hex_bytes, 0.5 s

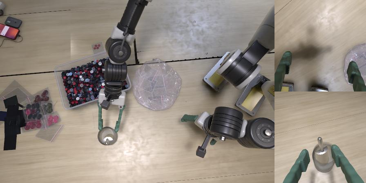R -123 835 67, -16 64 -75, -99 -11 11, 50. L 238 790 53, 0 100 0, -77 0 64, 124. Camera 1021, -1 97 25, 100 1 0

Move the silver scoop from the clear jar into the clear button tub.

822807AB17ED8077EA995800801800800800800000
